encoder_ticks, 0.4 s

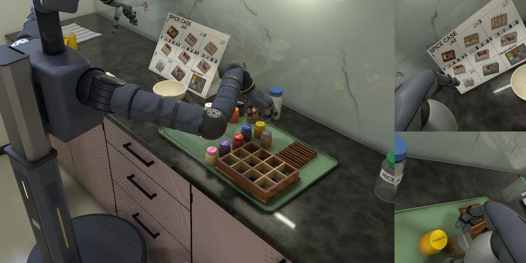R joints 64 67 -61 96 44 -92 82, 556 -489 103, -1 0 -100, 51 -86 0, 49, tips 15 14 124, 24 79 125, 7 79 125, -10 40 66, -22 39 59. L joints 107 44 -70 116 80 -102 69, 479 149 333, 0 0 -100, -100 0 0, 96, tips 15 12 123, 21 -106 124, 4 -106 125, -13 -107 122, -28 -104 102. Torso joints 633. Base. Camera -621 -1148 960, 63 52 -57, 64 -77 0
2779,2810,1354,3137,2548,998,2979,49,15,14,124,24,79,125,7,79,125,-10,40,66,-22,39,59,3267,2548,1254,3371,2956,892,2831,96,15,12,123,21,-106,124,4,-106,125,-13,-107,122,-28,-104,102,633,0,0,2048

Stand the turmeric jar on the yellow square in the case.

2772,2788,1351,3104,2540,1053,2934,49,15,14,124,24,79,125,7,78,125,-10,40,65,-21,39,59,3267,2548,1254,3371,2956,892,2830,96,15,12,123,21,-106,124,4,-106,125,-13,-107,122,-28,-104,102,633,0,0,2048
